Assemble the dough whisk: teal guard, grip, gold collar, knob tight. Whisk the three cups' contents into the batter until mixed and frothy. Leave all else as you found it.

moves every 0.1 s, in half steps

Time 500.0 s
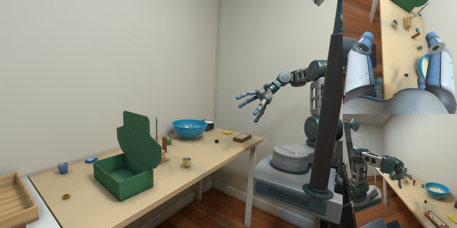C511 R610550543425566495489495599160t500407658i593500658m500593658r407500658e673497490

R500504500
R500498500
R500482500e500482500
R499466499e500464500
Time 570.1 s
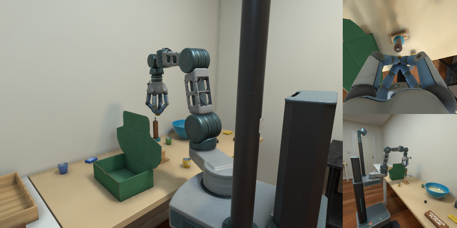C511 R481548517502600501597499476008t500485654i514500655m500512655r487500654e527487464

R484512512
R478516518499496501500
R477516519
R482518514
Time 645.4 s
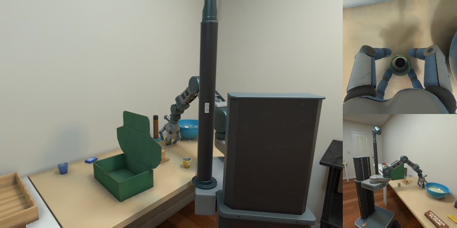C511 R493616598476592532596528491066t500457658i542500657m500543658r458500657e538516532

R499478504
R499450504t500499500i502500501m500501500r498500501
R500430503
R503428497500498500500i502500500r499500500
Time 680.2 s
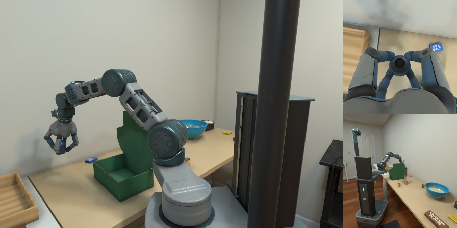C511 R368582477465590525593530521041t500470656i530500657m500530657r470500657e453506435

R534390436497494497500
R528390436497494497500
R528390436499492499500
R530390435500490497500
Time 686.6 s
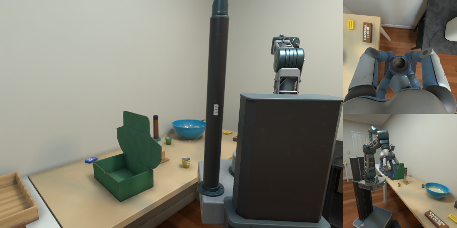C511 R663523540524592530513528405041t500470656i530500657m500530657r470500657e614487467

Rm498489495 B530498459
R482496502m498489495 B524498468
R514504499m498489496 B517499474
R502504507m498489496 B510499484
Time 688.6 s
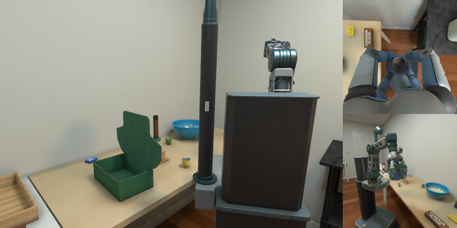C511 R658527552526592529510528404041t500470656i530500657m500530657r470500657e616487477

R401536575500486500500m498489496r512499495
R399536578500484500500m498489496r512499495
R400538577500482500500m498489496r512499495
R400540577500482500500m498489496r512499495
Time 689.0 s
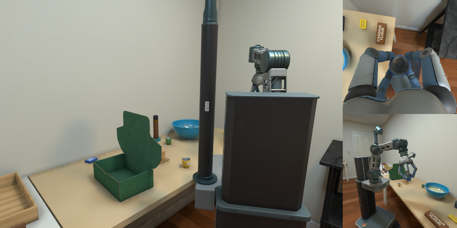C511 R636534567523592532521527406041t500470656i530500657m500530657r470500657e612487483

R399544575500482503500m498489496r512499495
R399544575500480503500m498489496r512499495
R401544575501478501500m498489496r512499495
R401544575500478500500m498489496r512499495
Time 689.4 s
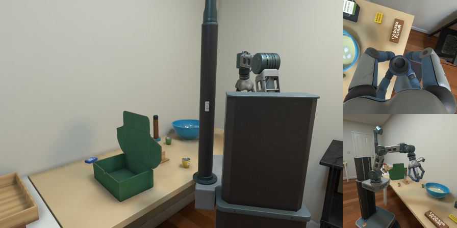C511 R615543582518592534534527410041t500470656i530500657m500530657r470500657e607489493

R401546575500478500500m498489496r512499495
R400548574501478501500m498489496r512499495
R400548574503478500500m498489496r512499495
R401548572503478500500m498489496r512499495e466518531
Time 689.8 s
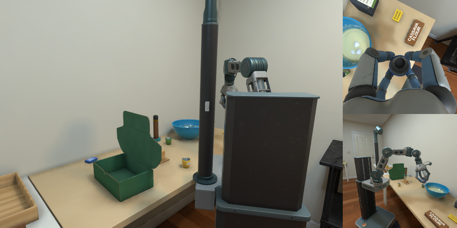C511 R594553597512592537548527416041t500470656i530500657m500530657r470500657e599493506

R399550573501476501500m498489496r512499495
R400550571501478501500m498489496r512499495
R399550573501478501500m498489496r512499495
R396552570500478500500m498489496r512499495
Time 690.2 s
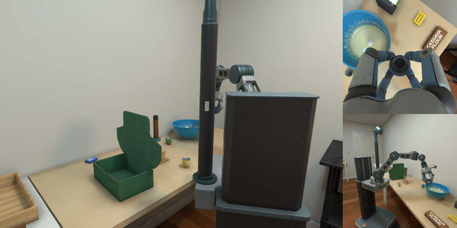C511 R572563610506592538561527425041t500470656i530500657m500530657r470500657e589502519

R397552568500478500500m498489496r512499495
R397550568501480501500m498489496r512499495
R395550567501482501500m498489496r512499495
R400548563503484500500m498489496r512499495
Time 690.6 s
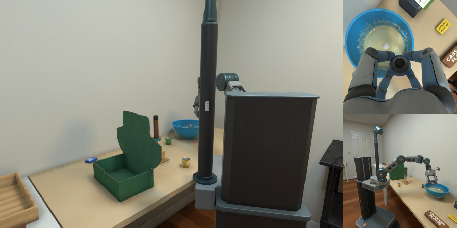C511 R551574623501592538570527434041t500470656i530500657m500530657r470500657e575512533

R404546558503486500500m498489496r512499495
R419538548501488501500m498489496r512499495
R441528538501492501500m498489496r512499495
R467514527m498489496r512499495
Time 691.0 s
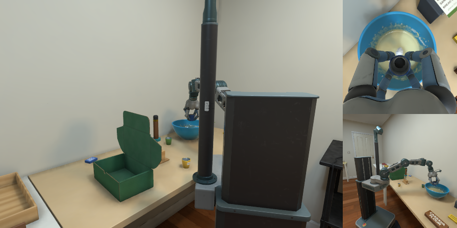C511 R535581630498592539575527440041t500470656i530500657m500530657r470500657e563522542

R487506515m498489496r512499495
Rm498489496r512499495
Rm498489496r512499495
Rm498489496r512499495
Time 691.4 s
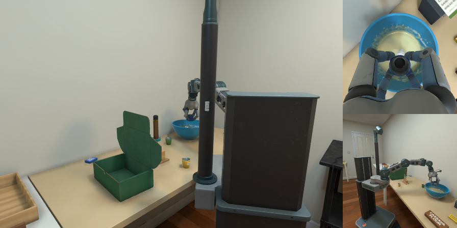C511 R535581631497592539575528440041t500470656i530500657m500530657r470500657e561523542

Rm498489496r512499495
Rm498490496r512499495
R499504510m498490496r512499495
R498504514m498489496r512499495
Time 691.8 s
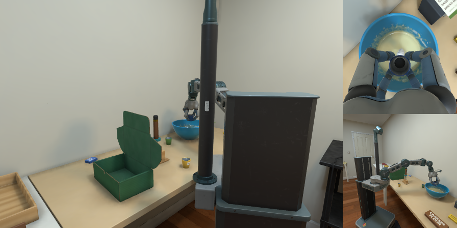C511 R535581631497592539575528440041t500470656i530500657m500530657r470500657e561523542

Rm498489496r512499495
Rt500506498m498489496r512499495
Rm498490496r512499495
Rm498490496r512499495
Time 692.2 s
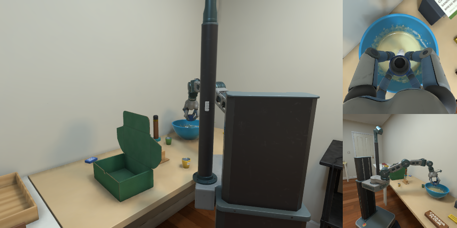C511 R535581632497592539575528440041t500470656i530500657m500530657r470500657e561524543

Rm498489496r512499495
R501504511500488494500m498489496r512499495
R503506514501470487500m498489496r512499495
R507510520502448477500m498489496r512499495
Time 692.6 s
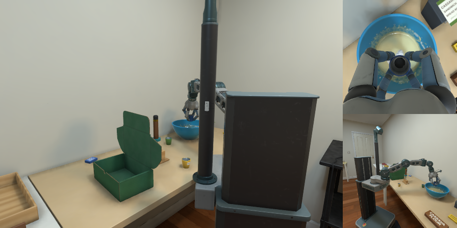C511 R535582632497592540584523451041t500470656i530500657m500530657r470500657e561524543

R510510525503430470500m498490496r512499495
R508512529505418464500m498490496r512499495
R509514532507412460500m498489496r512499495
R507512534508408459500m498489496r512499495e507486490
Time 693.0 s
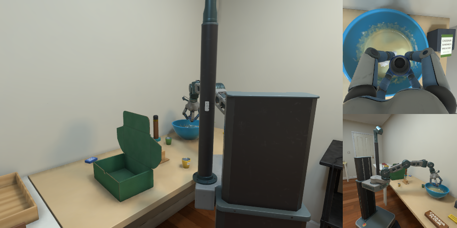C511 R537584637498591542600499509041t500470656i530500657m500530657r470500657e561526545

R506510538509408457500m498489496r512499495e505488491
R503508538511410456500m498490496r512499495e502486489
R499508537512410454500m498490496r512499495
R497506536512410454500m498490496r512499495
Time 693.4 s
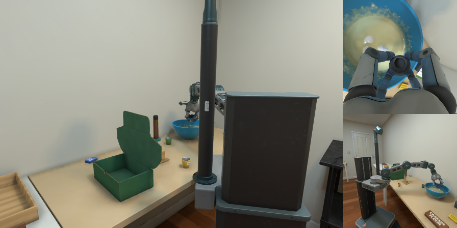C511 R538585643497588547569467565041t500470656i530500657m500530657r470500656e561529547

R497506536513412453500m498489496r512499495
R492504536516416450500m498489496r512499495
R489504533517418448500m498490496r512499495
R486506530520420448500m498490496r512499495
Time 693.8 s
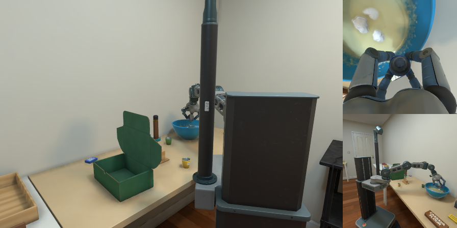C511 R537586648497583556505445583041t500470656i530500657m500530657r470500656e560530547

R489508527523424448500m498490496r512499495
R490508523527432449500m498490496r512499495
R489508517532442450500m498490496r512499495
R491504513538456456500m498490496e512462454
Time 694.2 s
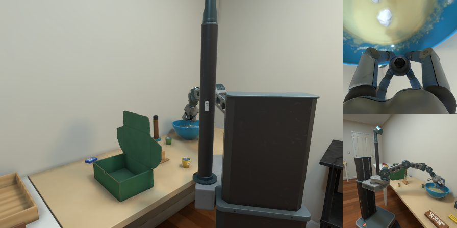C511 R535587651496571570448438559041t500470656i530500657m500530657r470500656e561527544

R492498509542468466500m498490496e516468450
R496490504546478477500m498490496
R499478499548488487500m498490496
R498470496549494491500m498490496
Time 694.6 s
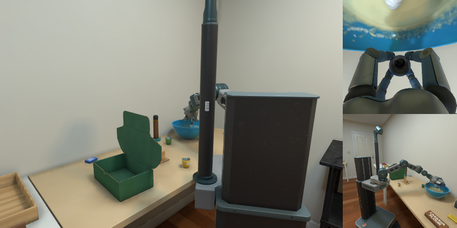C511 R534582651494545589432433530041t500470656i530500657m500530657r470500656e564526538

R497466494551496495500m498490496
R498470496549498496500m498490496
R500474497548500498500m498490496
R500476497547500499500i492499498m498490496r512499496
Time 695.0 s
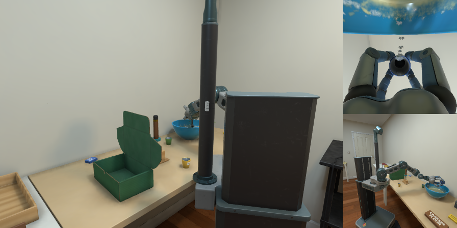C511 R534574649494512599429429504041t500470656i530500657m500530657r470500656e562530535

R498478496543500501500i492499498m498490496r512499496
R499482499537500501500m498490496
R499488501526500502500i492499497m498490496r512499495
R499496504516500501500i492499497m498490496r512499495
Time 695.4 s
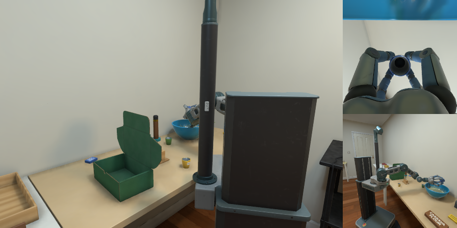C511 R534570648493490599430430488041t500470656i530500657m500530657r470500657e559538536

R500500506i492499497m498490496r512499495
Ri492499497m498490496r512499495
Ri492499497m498490496
Ri492499497m498490496
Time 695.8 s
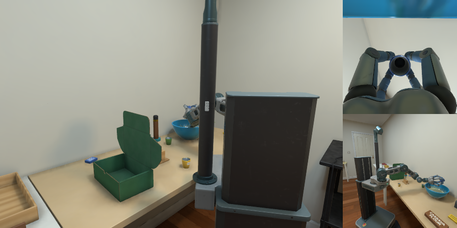C511 R534569648493488599430430487041t500470656i530500657m500530657r470500657e559539536

Ri492499497m498490496
Ri492499497m498490496
Ri492499497m498490496
Ri492499497m498490496
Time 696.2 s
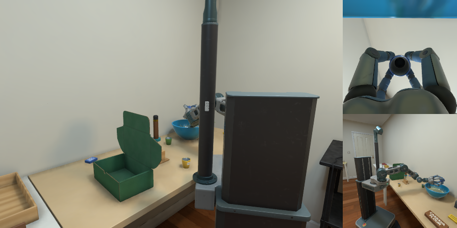C511 R534569648493488599430430487041t500470656i530500657m500530657r470500657e559539536

Ri492499497m498490496
Ri492499497m498490496
Rm498490497r511499496
Rm498490497r511499496
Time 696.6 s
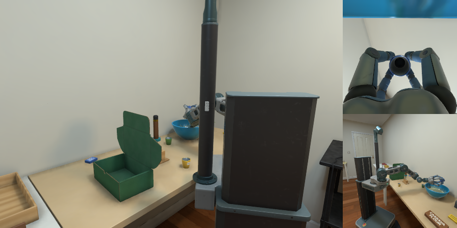C511 R534569648493488599430430487041t500470656i530500657m500530657r470500657e559539536

Ri492499497m498490496
Ri492499497m498490496r512499495
Ri492499497m498490496r512499495
Ri492499497m498490496r512499495
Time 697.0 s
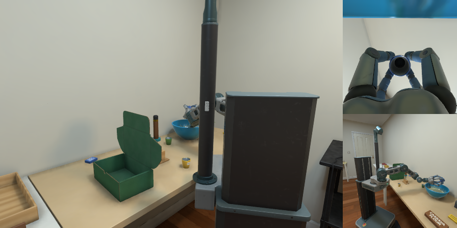C511 R534569648493488599430430487041t500470656i530500657m500530657r470500657e559539536

R500504508492500500500i492499497m498490496
R501502511480500501500i492499497m498490496
R502496513466500499500i492499497m498490496
R501492514455500499500i492499497m498490496
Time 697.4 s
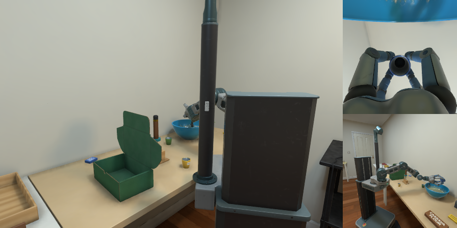C511 R534569649494505600429429499041t500470656i530500657m500530657r470500657e561532535

R499488516445500501500i492499497m498490496
R498484517441502503500i492499497m498490496
R498480517444502505500i492499497m498490496
R498478514448504507500i492499497m498490496
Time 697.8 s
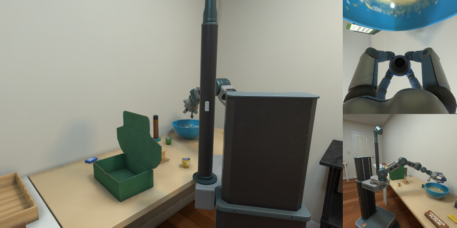C511 R534566651494542590432432527041t500470656i530500657m500530657r470500657e565519535

R510464507461508513500i492499497m498490496
R525444496478516521500i492499497m498490496
R553432475487528532500i492499497m498490496e536442449
R574430454486538542500i492499497m498490496
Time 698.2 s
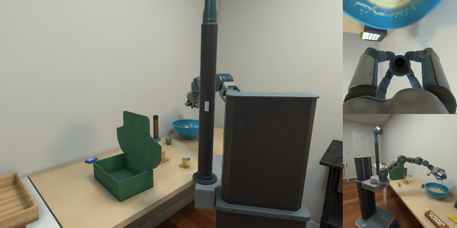C511 R541554647498556583450428547041t500470656i530500657m500530657r470500657e568513533

R591434439485548549500i492499497m498490496
R597440432487554553500i492499497m498490496
R597450426487558556500i492499497m498490496
R600456426487564559500i492499497m498490496
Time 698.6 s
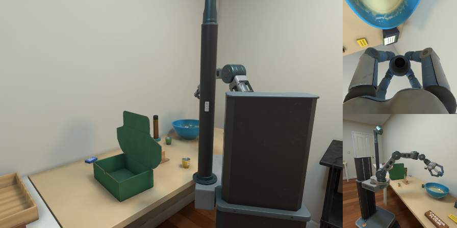C511 R562542632506564577502423564041t500470656i530500657m500530657r470500657e580501521

R603460426487568561500i492499497m498490496
R603464426489572563500i492499497m498490496
R605466423490578561500i492499497m498490496
R605470423491582560500i492499497m498490496
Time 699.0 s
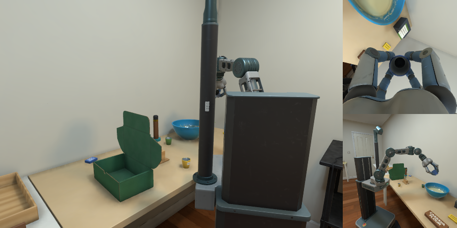C511 R583533615513573567564442550041t500470656i530500657m500530657r470500657e590494509

R604474424494584560500i492499497m498490496
R605476423497586557500m498490496
R608478420498588555500m498490496
R605482420498590552500m498490496r511499496
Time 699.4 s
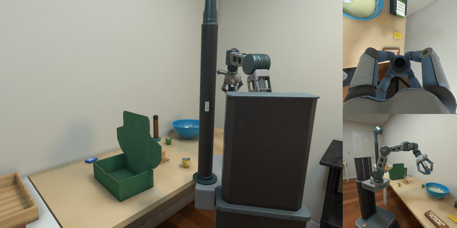C511 R605528598519581556598478499041t500470656i530500657m500530657r470500657e599490499

R608486420501590550500m498490496r511499496
R608488420502588545500m498490496e538488437
R607490416502586542500m498490496
R604492416505584539500m498490496r512499495
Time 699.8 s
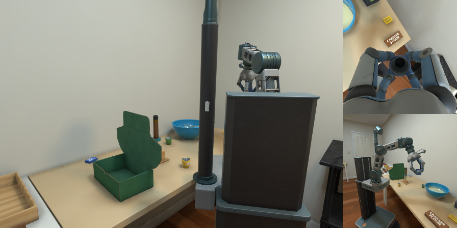C511 R627524580522587544581509441041t500470656i530500657m500530657r470500657e606489492

R604496416503580535500m498490496r512499495
R604498413503576532500m498490496
R597500418503566527500i492499498m498490496
R587502422502556521500i492499498m498490496
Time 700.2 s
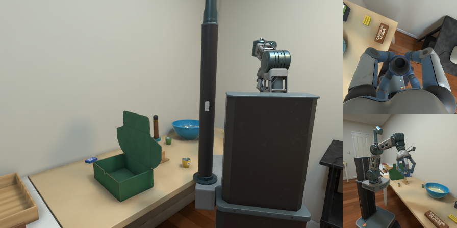C511 R647523561523591535538525411041t500470656i530500657m500530657r470500657e613488484

R569504439502542515500m498490496
R550504457502528510500i492499497m498490496r511499496
R530506476499516504500i492499497m498490496r511499496
R512506492i492499497m498490496r511499496
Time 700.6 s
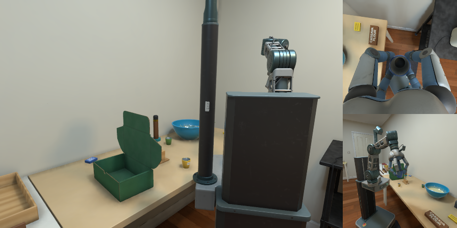C511 R656523552523592532519528406041t500470656i530500657m500530657r470500657e617488479

Ri492499497m498490496
Ri492499497m498490496
Ri492499497m498490496
Ri492499497m498490496
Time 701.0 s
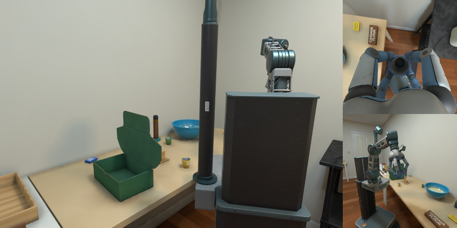C511 R656523552523592531519527406041t500470656i530500657m500530657r470500657e616487480

Ri492499497m498490496
Ri492499497m498490496
R504504504i492499497m498490496
Ri492499497m498490496
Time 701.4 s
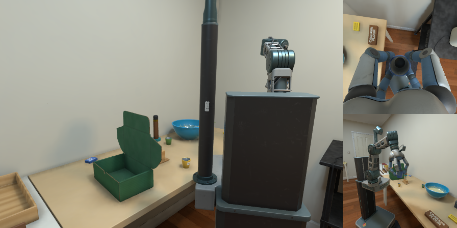C511 R656523553523592531519527406041t500470656i530500657m500530657r470500657e616487480

Ri492499497m498490496
Ri492499497m498490496
Ri492499497m498490496
Ri492499497m498490496 B499500501
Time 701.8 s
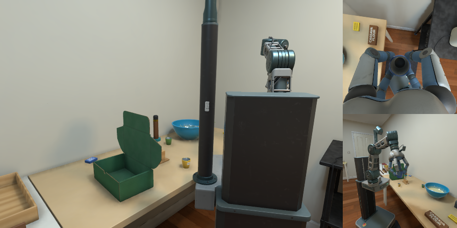C511 R656523553523592531519527406041t500470656i530500657m500530657r470500657e616488480

Ri492499497m498490496 B496500507
Ri492499497m498490496 B490500516
Ri492499497m498490496 B483500526
R499504501i492499497m498490496 B477499532
